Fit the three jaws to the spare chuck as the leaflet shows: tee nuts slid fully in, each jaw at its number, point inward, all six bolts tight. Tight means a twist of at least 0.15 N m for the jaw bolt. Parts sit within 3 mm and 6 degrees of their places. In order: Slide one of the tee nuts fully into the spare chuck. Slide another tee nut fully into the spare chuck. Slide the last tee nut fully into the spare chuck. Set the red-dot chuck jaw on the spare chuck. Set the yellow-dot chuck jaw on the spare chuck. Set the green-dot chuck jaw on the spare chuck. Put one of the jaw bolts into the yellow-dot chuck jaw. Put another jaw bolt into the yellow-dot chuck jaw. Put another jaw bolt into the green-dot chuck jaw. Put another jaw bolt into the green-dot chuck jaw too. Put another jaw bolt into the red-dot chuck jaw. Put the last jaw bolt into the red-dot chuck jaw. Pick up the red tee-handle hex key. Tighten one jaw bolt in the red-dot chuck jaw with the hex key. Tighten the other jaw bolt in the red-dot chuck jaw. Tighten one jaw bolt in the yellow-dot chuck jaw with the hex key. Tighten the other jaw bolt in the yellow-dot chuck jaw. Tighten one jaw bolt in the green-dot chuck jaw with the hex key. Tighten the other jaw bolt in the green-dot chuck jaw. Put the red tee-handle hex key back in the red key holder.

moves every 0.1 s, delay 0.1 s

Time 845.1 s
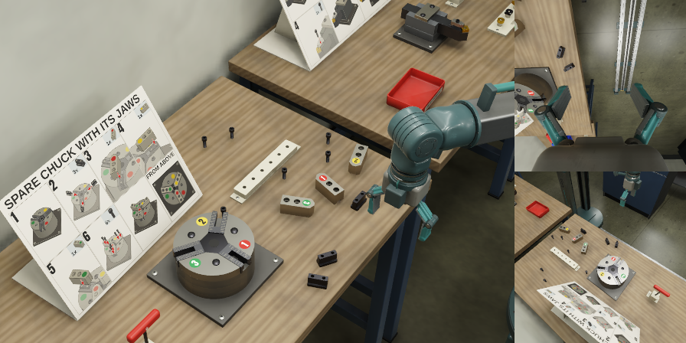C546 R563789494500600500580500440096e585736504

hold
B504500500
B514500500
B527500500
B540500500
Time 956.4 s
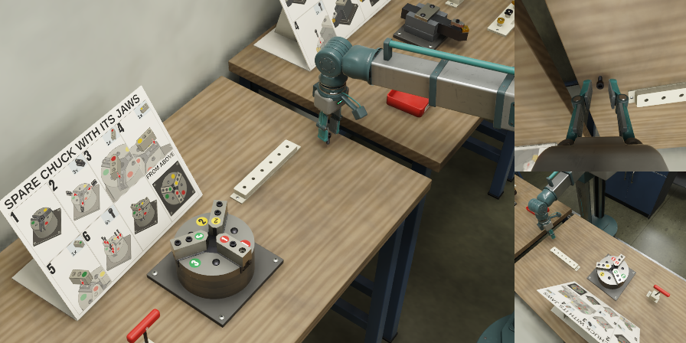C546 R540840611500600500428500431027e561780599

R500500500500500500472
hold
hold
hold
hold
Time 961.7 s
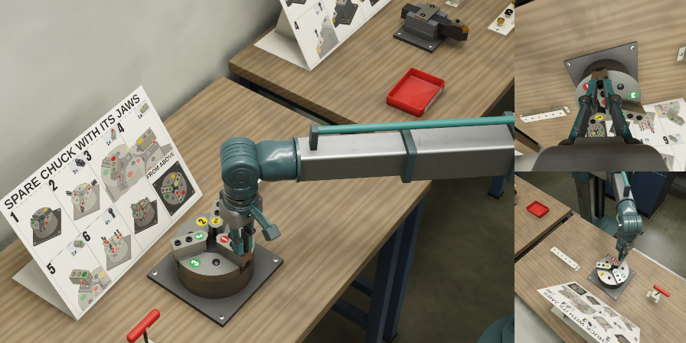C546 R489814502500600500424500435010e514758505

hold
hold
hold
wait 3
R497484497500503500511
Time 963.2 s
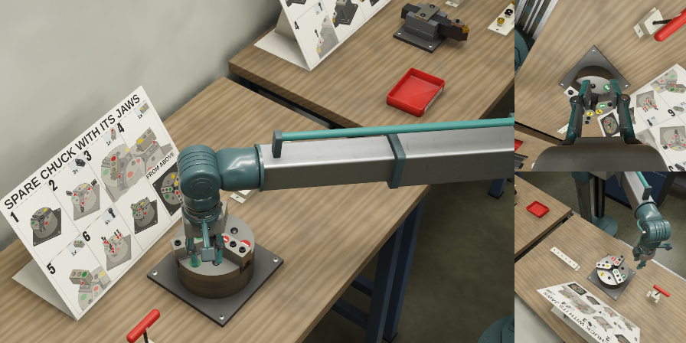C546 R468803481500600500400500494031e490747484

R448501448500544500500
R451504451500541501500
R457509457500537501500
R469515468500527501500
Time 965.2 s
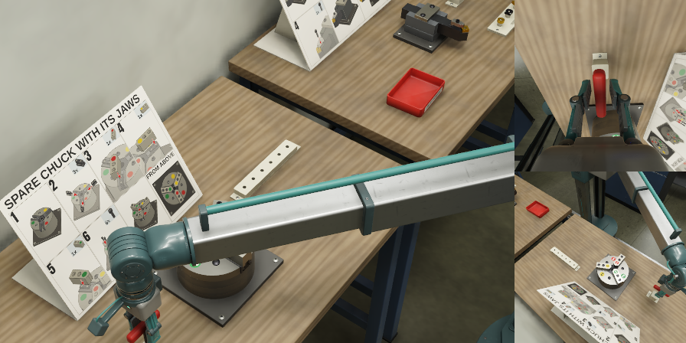C546 R444823458500600500421500561031e468765464

hold
hold
hold
hold
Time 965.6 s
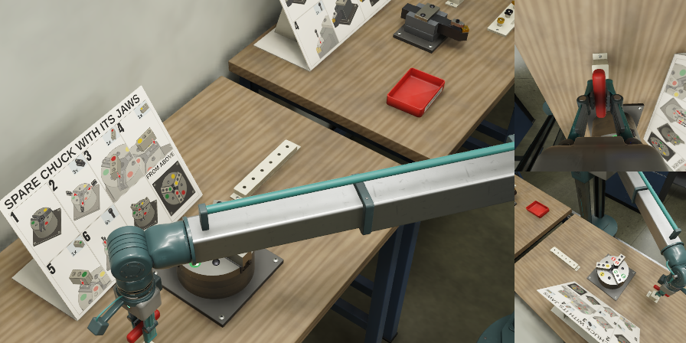C546 R444823458500600500421501561014e468765464

hold
hold
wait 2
R500490500
R500480500
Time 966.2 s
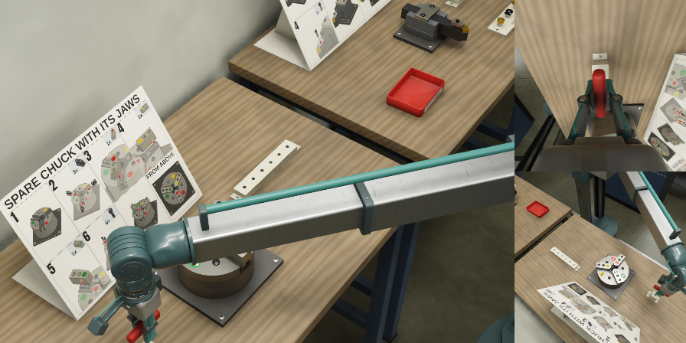C546 R444822458500600500421501561013e468765464

R500467500
R501460501500496500500
R504460503500476500500
R507464507500453500500
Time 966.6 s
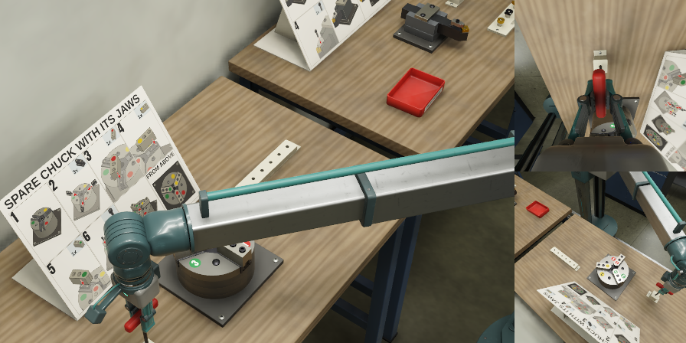C546 R444810458500600500416501555013e469754464

R513471513500436500500
R517476517500429500500
R521480521500427500500
R523484522500426500500
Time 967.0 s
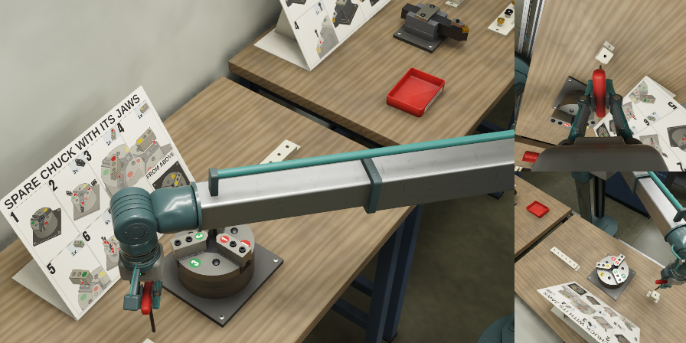C546 R450801463500600500402500480013e474746469

R523486523500426500500
R523487524500426500500
R524487524500426500500
R524487524500426500500
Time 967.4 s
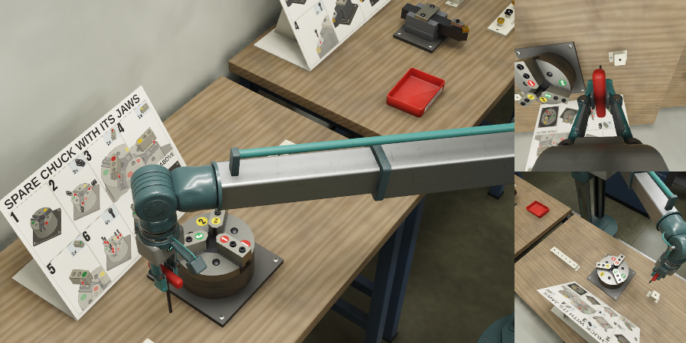C546 R458797471500600500452500412013e482742476

R524488523500426500500
R524488524500426500500
R524488524500426500500
R524488524500426500500
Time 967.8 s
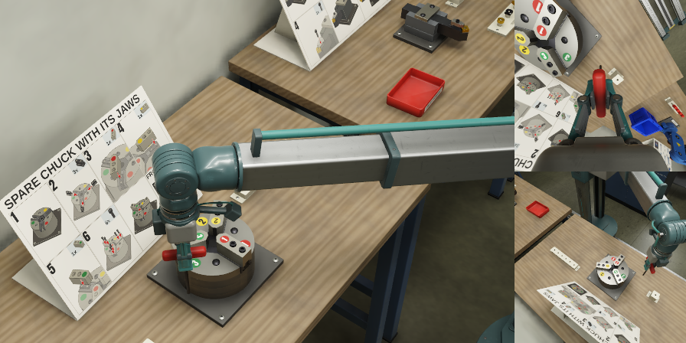C546 R466792479500600500535500406013e490738484

R524488523500426500500
R524488524501426500500
R524488524501426500500
R524488524500426500500
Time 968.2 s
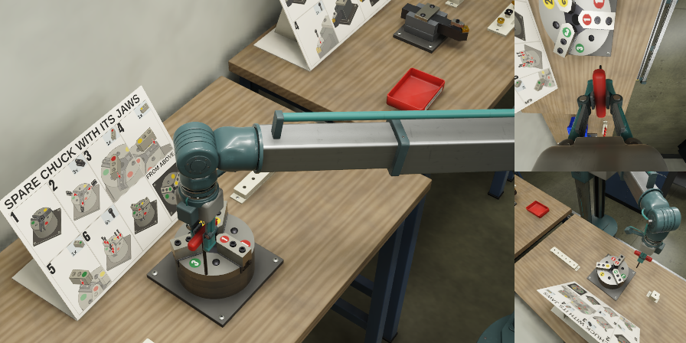C546 R474788487500600500594500466013e499735491

R524488523500426500500
R524488524500426500500
R525489524500426500500
R524491524500427500500
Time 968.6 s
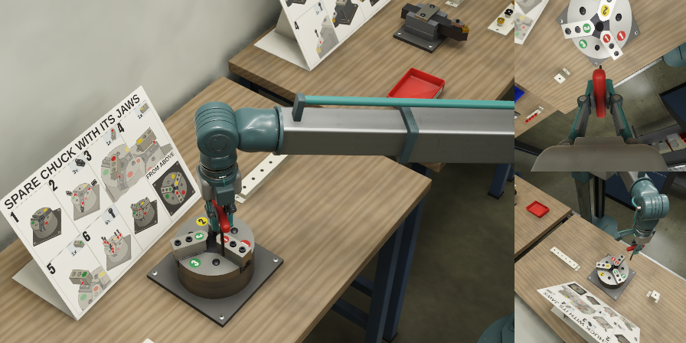C546 R482784495500600500587500550013e507731498

R522497521500433500500
R518503518500443500500
R512504512500462500500
hold
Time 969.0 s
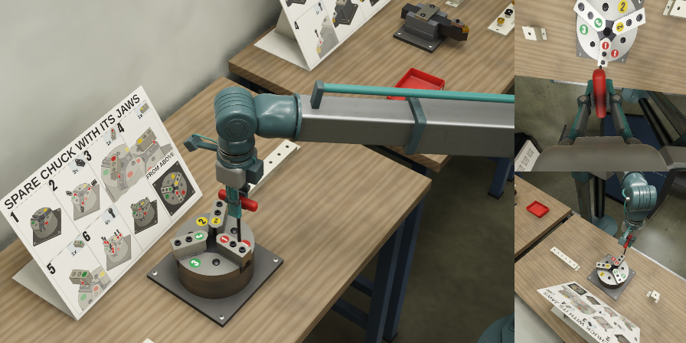C546 R489784502500600500536500593013e513731504

hold
hold
hold
hold
R500512500500499500500
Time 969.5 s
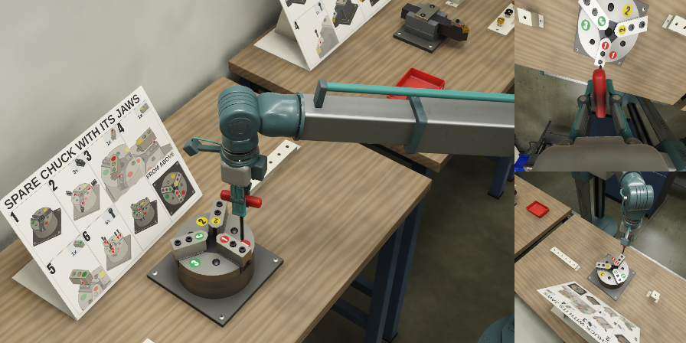C546 R489784502500600500530500595013e514732505

R500523500
R500524500
R500516500
R500507500
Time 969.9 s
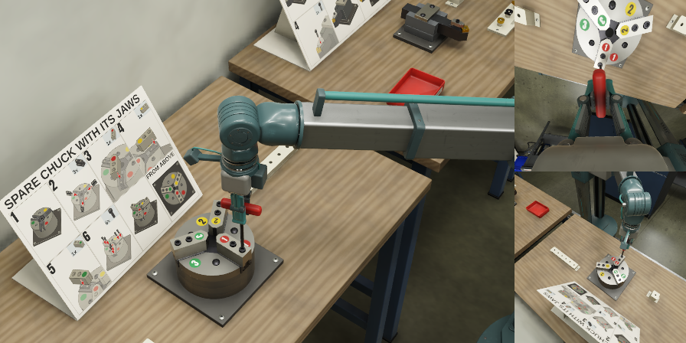C546 R489791502500600500529500596013e514737505

R500504500500501500500
R500503500500504500500
R500502500501511500500
R500500500501530500500
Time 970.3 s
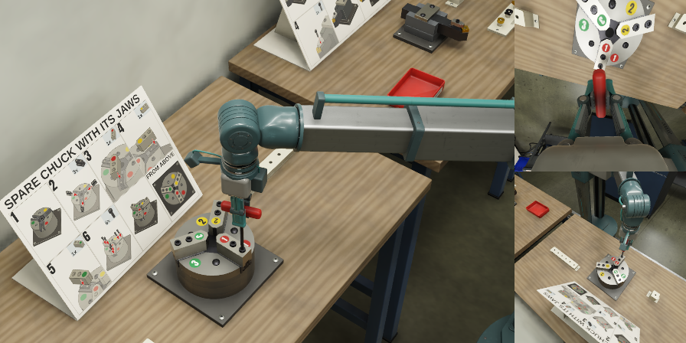C546 R489792502500600500532500595013e514738505

R500500500501551500500
R500500500500565500500
R500500500500571500500
R500500500500573500500
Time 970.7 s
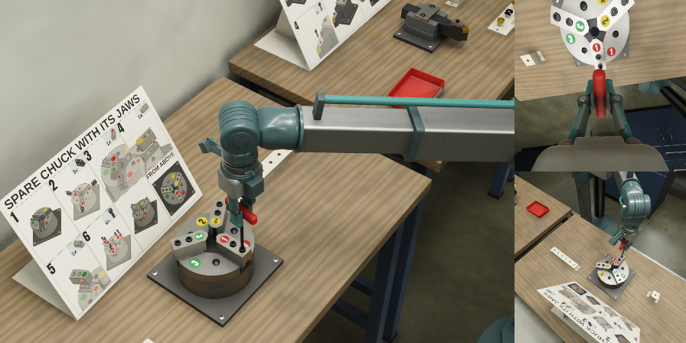C546 R489792502500600500584500554013e514739504

R500500500500574500500
R500500500500574500500
R500500500500574500500
R500500500500574500500
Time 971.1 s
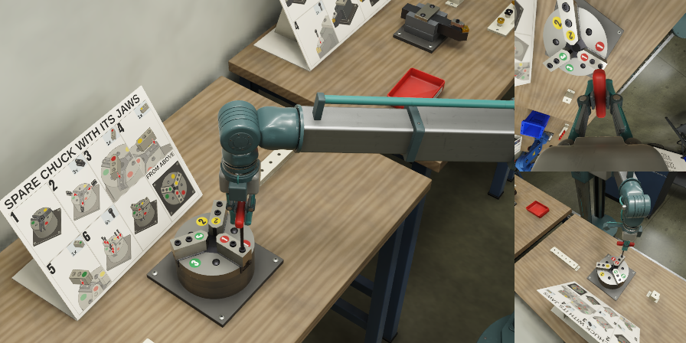C546 R489792502500600500596500471013e514739504

R500500500500574500500
R500501500500574500500
R500501500500574500500
R500501500499574500500
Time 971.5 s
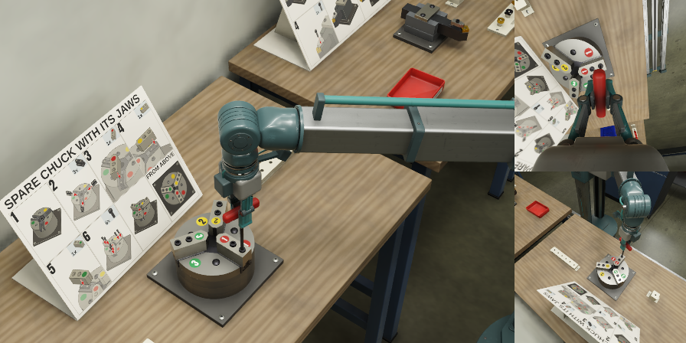C546 R489792502500600501540501408013e514739504

R500501500499574500500
R500501500500574500500
R500501500500574500500
R500501500500574500500
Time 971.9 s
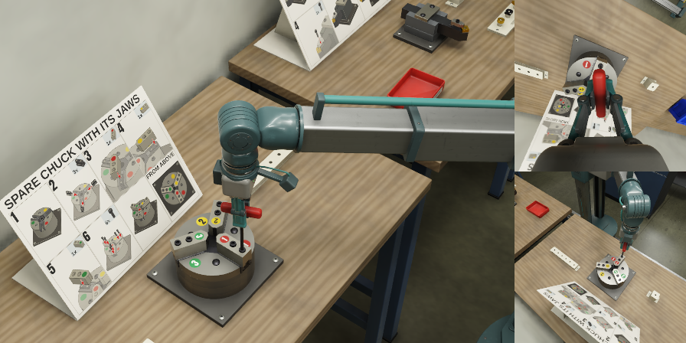C546 R489792502500600500456500410013e514739504

R500501500500574500500
R500501500500574500500
R500501500500574500500
R500501500500574500500
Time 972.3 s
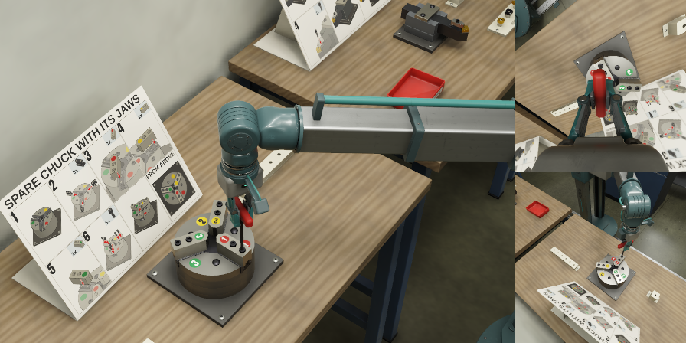C546 R489792502500600500403500476013e514739504

R500501500500574500500
R500501500500574500500
R500501500500574500500
R500501500500574500500
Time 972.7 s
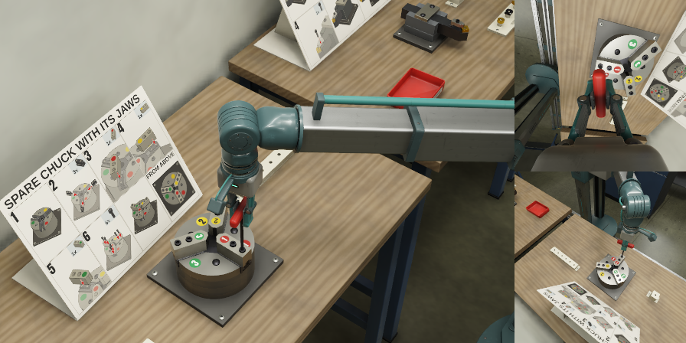C546 R489793502500600500413500549013e514739504

R500501500500570500500
R500501500500550500500
hold
hold
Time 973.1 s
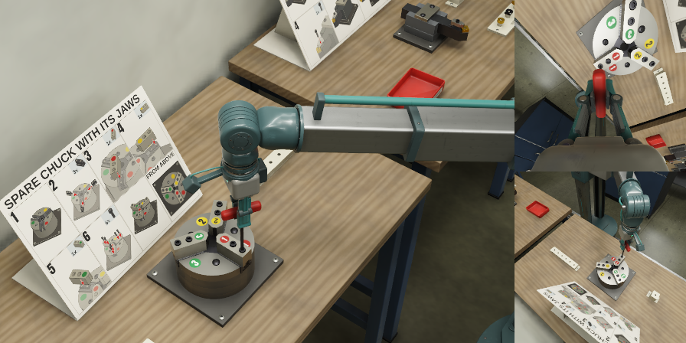C546 R489793502500600499469500595013e514739505

hold
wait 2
R500497500
R500494500501496500500
R500493500501476500500
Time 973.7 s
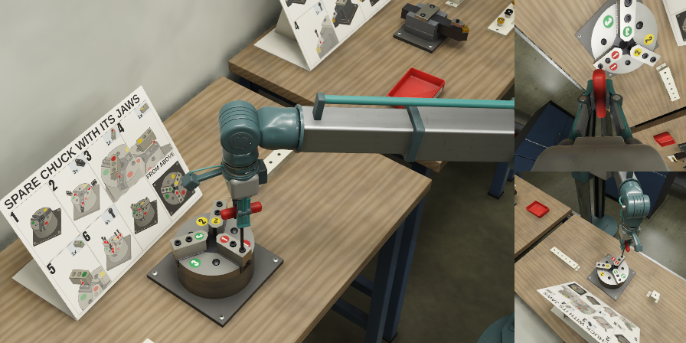C546 R489792502500600500470500596013e514738505

R500495500500452500500
R500498500500434500500
R500500500500427500500
R500500500500425500500
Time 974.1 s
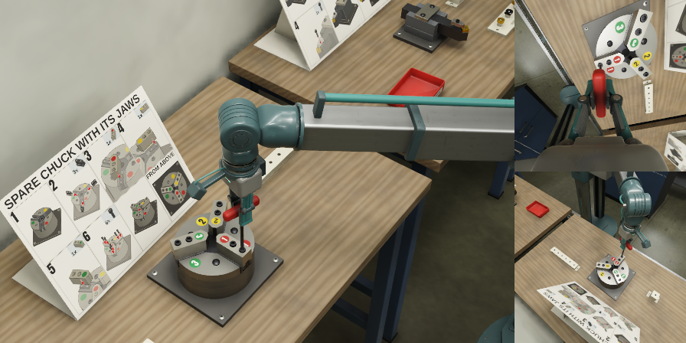C546 R489791502500600500425500566013e514737504

R500500500500424500500
R500500500500423500500
R500500500500423500500
R500500500500423500500
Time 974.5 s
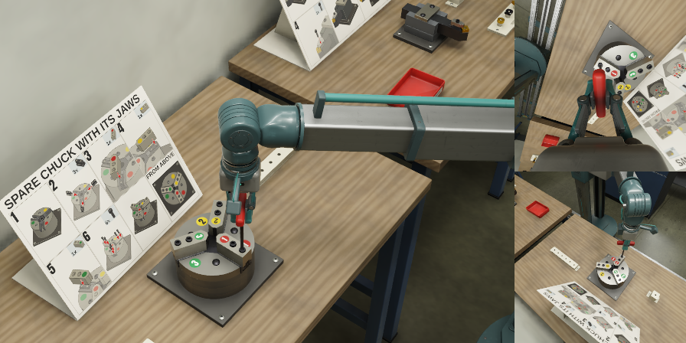C546 R489791502500600500401500483013e514737504

R500500500500424500500
R500500500500424500500
R500500500500424500500
R500500500500423500500
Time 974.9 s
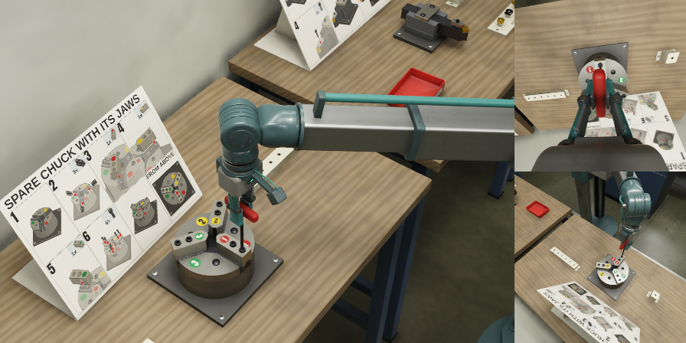C546 R489791502500600500451500413013e514738505

R500500500500423500500
R500500500500423500500
R500500500500423500500
R500501500501423500500
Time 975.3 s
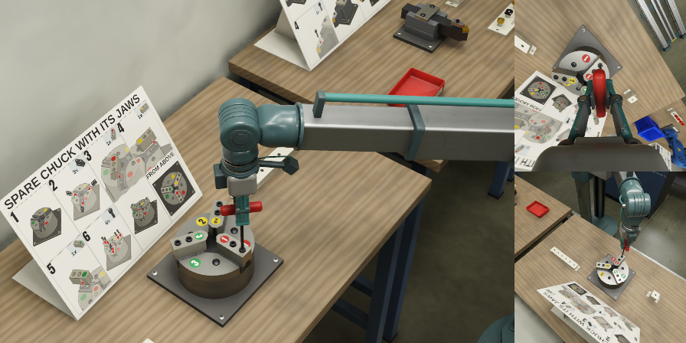C546 R489791502500600500538500407013e514738505

R500501500501423500500
R500500500500424500500
R500500500500424500500
R500500500500423500500
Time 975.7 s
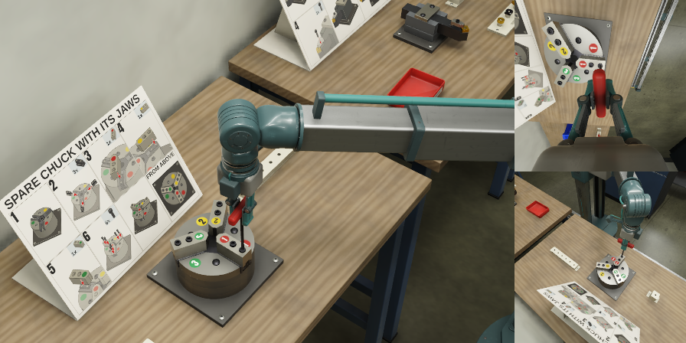C546 R489791502500600500592500461013e514738504

R500500500500423500500
R500500500500423500500
R500500500500428500500
R500501500500448500500
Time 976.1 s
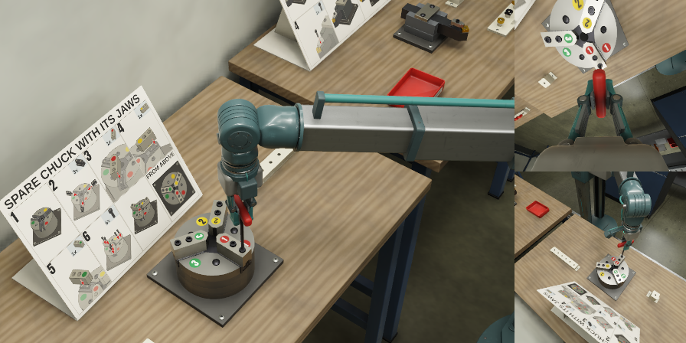C546 R489791502500600500582500557013e514738504

R500502500500472500500
R500503500
R500503500500501500500
R500502500500522500500
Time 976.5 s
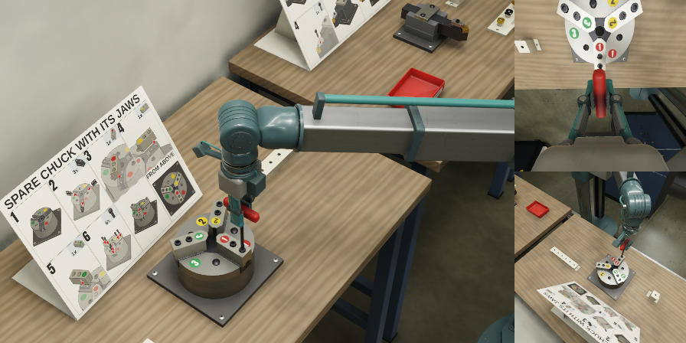C546 R489792502500600500558500582013e514738504

R500502500500545500500
R500501500500561500500
R500501500500568500500
R500501500500570500500
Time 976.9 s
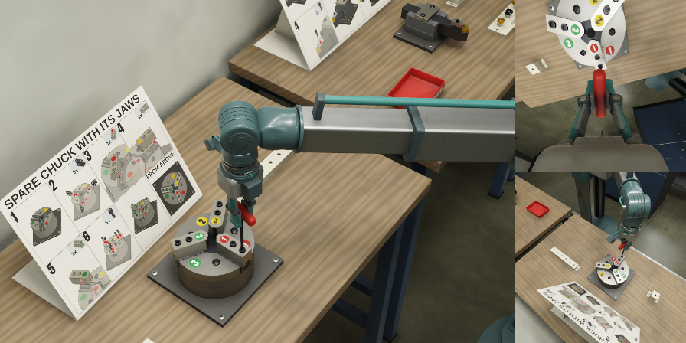C546 R489792502500600500590500544013e514739504

R500501500500571500500
R500501500500571500500
R500501500500571500500
R500501500500571500500
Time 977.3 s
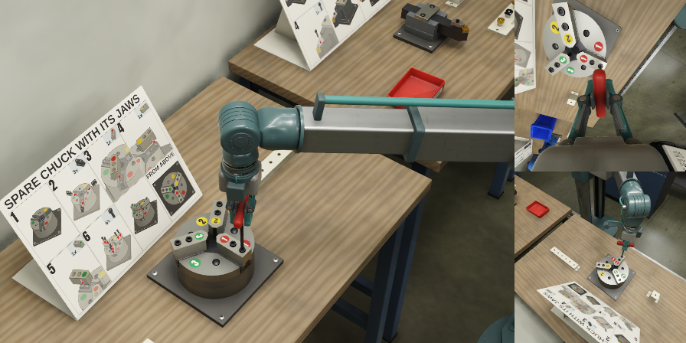C546 R489793502500600500593501463013e514739504

R500501500500571500500
R500501500500571500500
R500501500499571500500
R500501500499571500500
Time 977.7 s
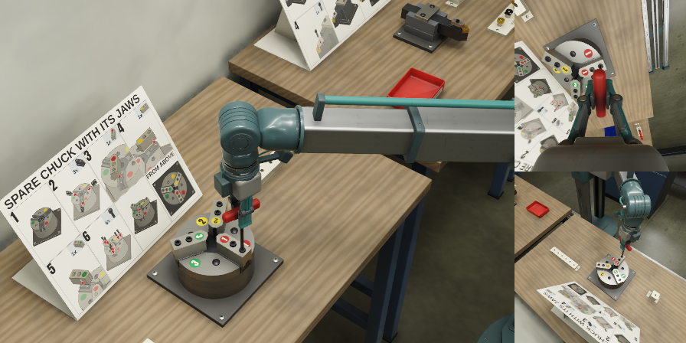C546 R489793502500600501535501407013e514739504

R500502500499571500500
R500502500500571500500
R500502500500571500500
R500501500500571500500
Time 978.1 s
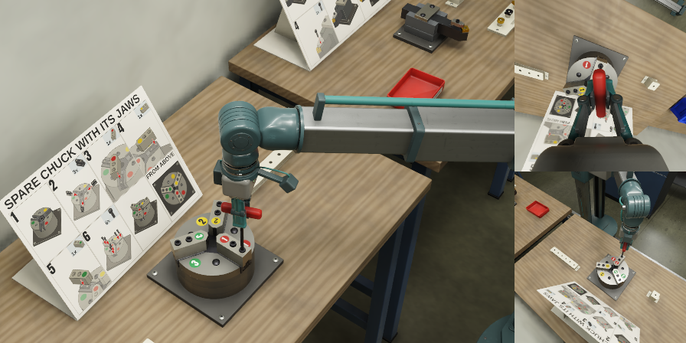C546 R489793502500600500455500411013e514739504

R500501500500571500500
R500501500500571500500
R500501500500571500500
R500501500500571500500
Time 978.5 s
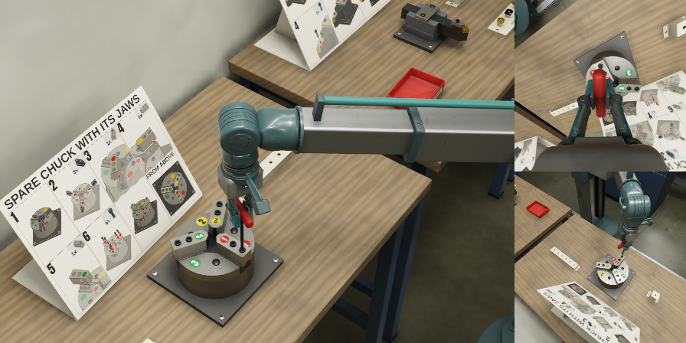C546 R489793502500600500404500473013e514739504

R500501500500571500500
R500501500500571500500
R500501500500571500500
R500501500500571500500
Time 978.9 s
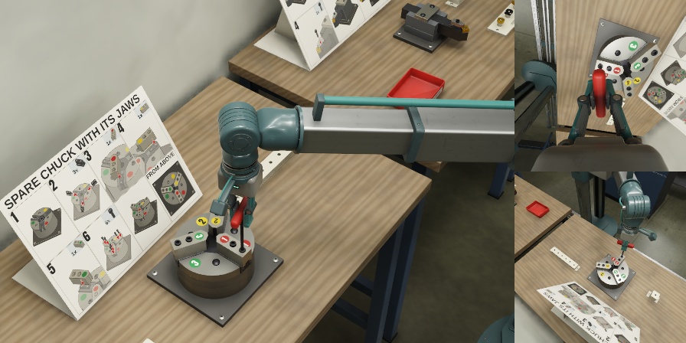C546 R489793502500600500415500553013e514739504

R500501500500567500500
R500501500500547500500
R500501500500525500500
hold
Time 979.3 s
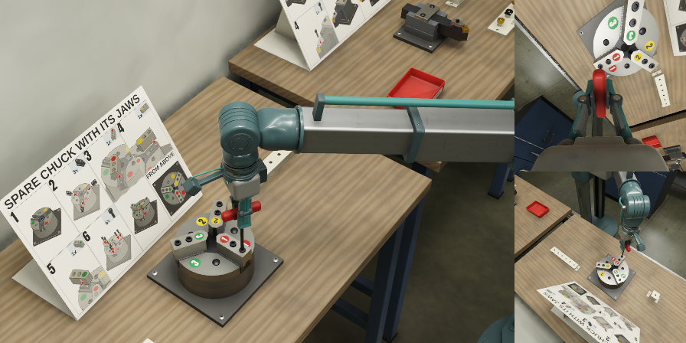C546 R489793502500600500465500594013e514739504

hold
hold
hold
R500496500
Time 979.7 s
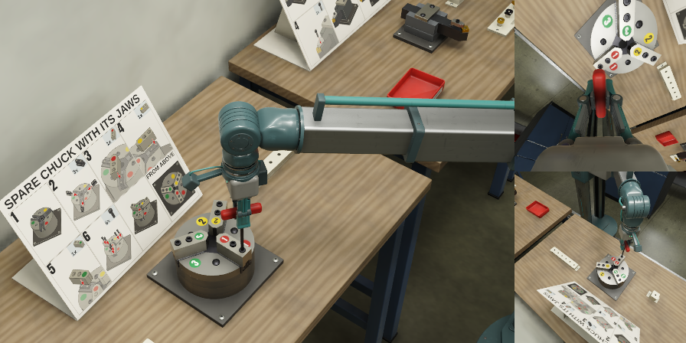C546 R489793502500600500472500596013e514739504

R500493500500496500500
R500492500500475500500
R500495500500451500500
R500499500500434500500
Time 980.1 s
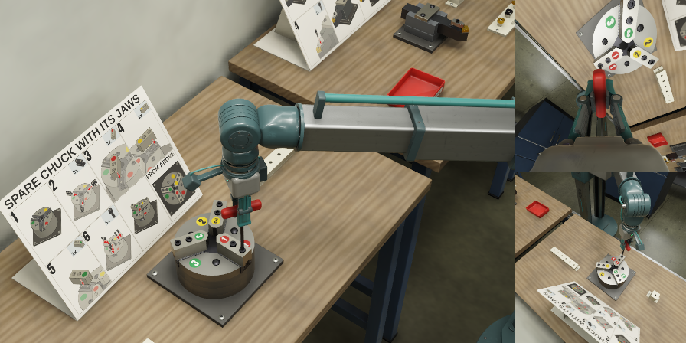C546 R489791502500600500450500587013e514738505

R499500500500427500500
R500500500500425500500
R500500500500424500500
R500500500500423500500
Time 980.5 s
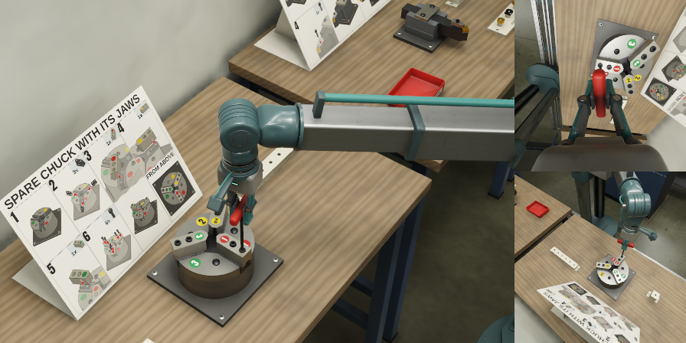C546 R489791502500600500402500518013e514738504

R500500500500423500500
R500500500500423500500
R500500500500424500500
R500500500500424500500
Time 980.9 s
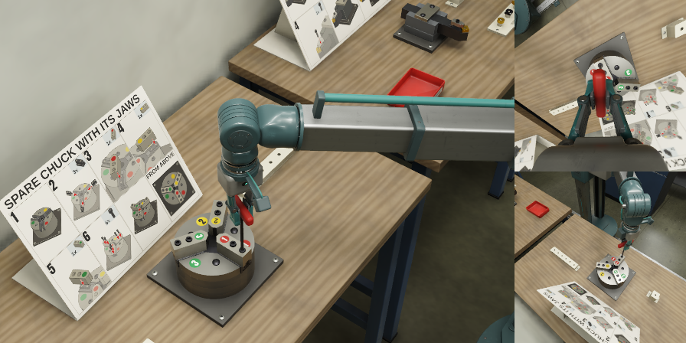C546 R489791502500600500424500435013e514738504

R500500500500423500500
R500500500500423500500
R500500500500423500500
R500500500500423500500
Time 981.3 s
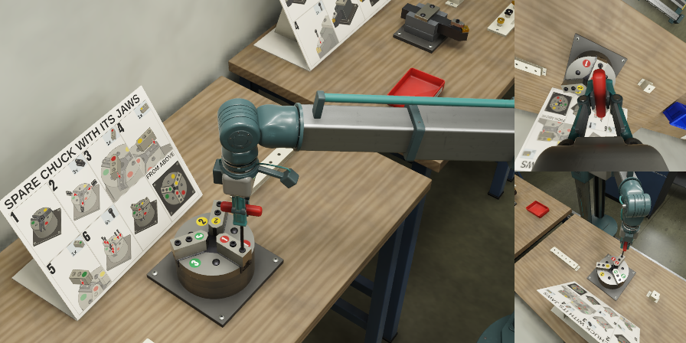C546 R489791502500600500504500400013e514738504

R500500500500423500500
R500500500500423500500
R500501500500424500500
R500501500500424500500
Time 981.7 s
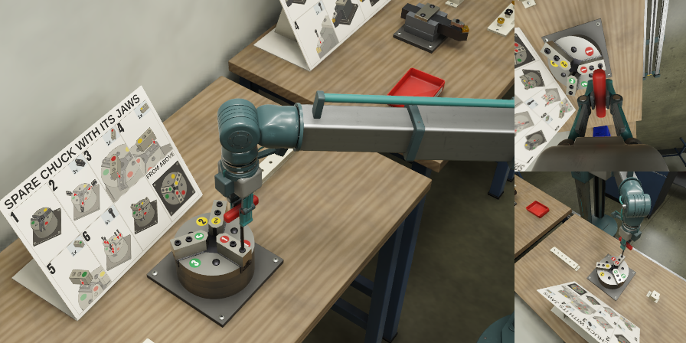C546 R489791502500600500574500432013e514738504

R500500500500423500500
R500500500500423500500
R500500500500423500500
R500500500500424500500
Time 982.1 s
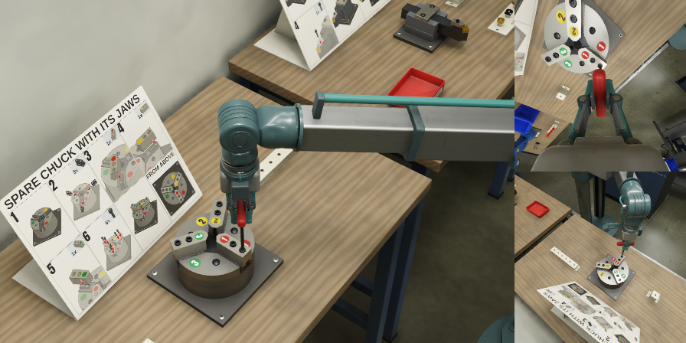C546 R489792502500600500597500526013e514738504

R500500500500428500500
R500501500500448500500
R500503500
R500504500
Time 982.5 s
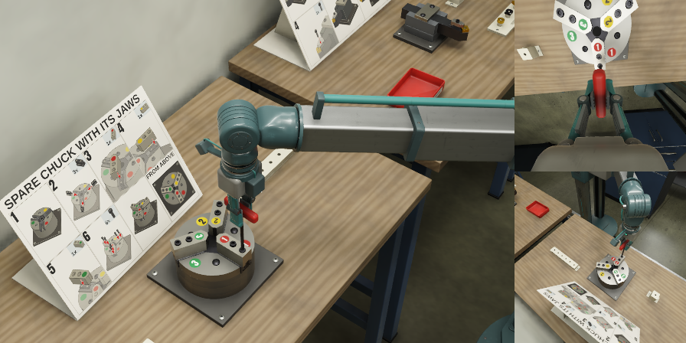C546 R489792502500600500560500580013e514738504

R500504500500501500500
R500503500500524500500
R500501500500548500500
R500500500500566500500
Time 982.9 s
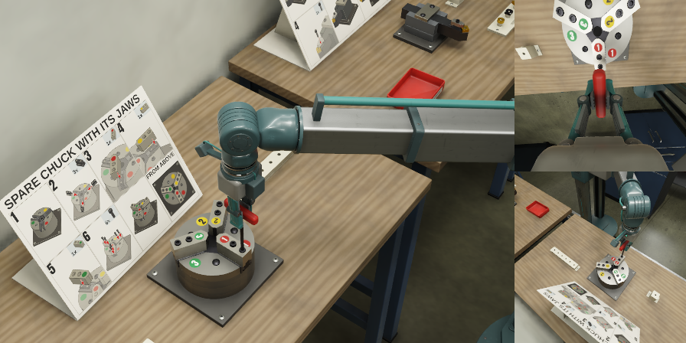C546 R489793502500600500576500565013e514739504

R501500500500573500500
R501500500500576500500
R501500500500576500500
R500500500500576500500
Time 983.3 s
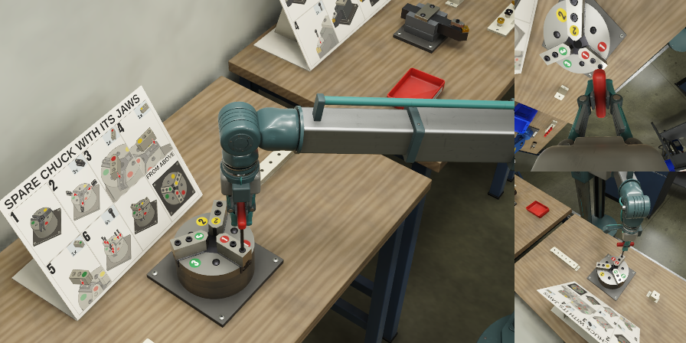C546 R489793502500600500599500484013e514739504

R500500500500576499500
R500500500500577499500
R500500500500577500500
R500501500500577500500
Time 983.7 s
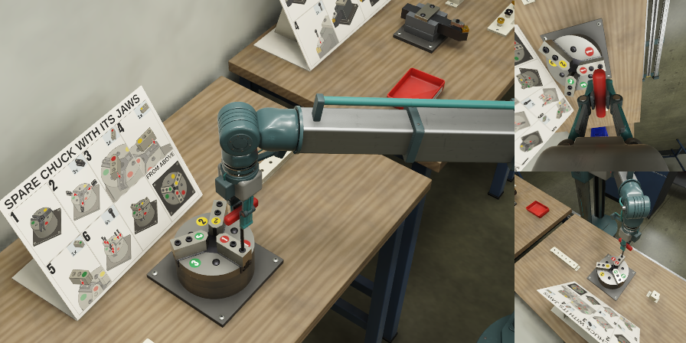C546 R489793502500600500550500413013e514739504

R500501500500576500500
R500501500500576500500
R500501500500577500500
R500501500500577500500
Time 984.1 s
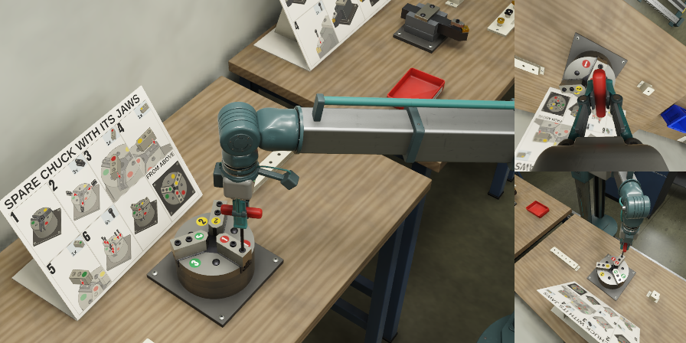C546 R489793502500600500463500407013e514739504

R500501500500577500500
R500501500500576500500
R500501500500576500500
R500501500500577500500
